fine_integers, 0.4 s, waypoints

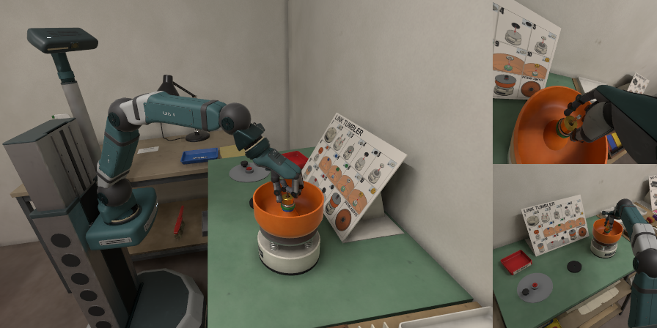R 636 -299 191, 7 10 -99, 78 -62 0, 4, tips -1 33 124, 31 62 126, 7 44 70. Camera 519 -873 575, 3 90 -44, 99 -7 -8
63587,-29947,19139,-27762,-13412,-1655,427,-124,3347,12395,3098,6169,12558,678,4380,7030

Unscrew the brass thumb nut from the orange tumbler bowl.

63618,-29893,19187,-27754,-13532,-1677,1910,1273,2258,12406,1822,7109,12548,676,4379,7041
